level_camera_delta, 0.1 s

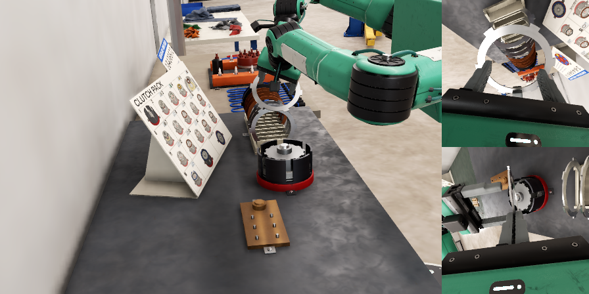R 144 324 1316, -22 68 -70, -3 71 71, 2. L 128 351 1245, -3 71 71, -88 -35 31, 77. Camera 1450, -3 39 92, 100 7 0

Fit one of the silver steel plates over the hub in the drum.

R500500500500500500498 L500513513500500500500
